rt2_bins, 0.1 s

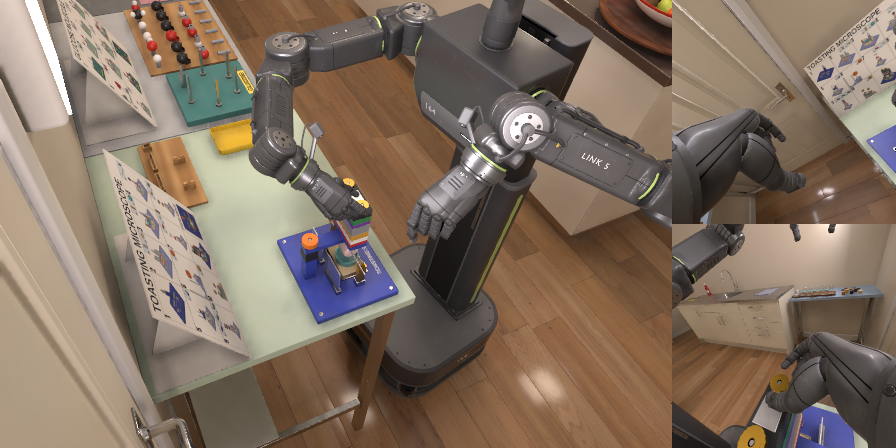R 423 71 254, -76 10 -65, 13 99 0, 23, tips 12 15 104, 12 64 105, 6 36 62, -8 34 55, -18 33 50. L 472 280 419, 0 0 -100, -100 4 0, 33, tips 13 -8 105, 12 -70 105, 5 -37 62, -9 -34 56, -18 -32 50. Base. Camera 926 606 1046, -41 -50 -76, -81 58 6

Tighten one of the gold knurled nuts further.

0 128 128 126 128 128 128 195 127 124 128 127 133 128 128 128 128 128 128 128 128 128 128 128 128 128 128 128 128 152 128 128 128 128 128 128 128 128 128 128 128 128 128 128 128 128 128 128
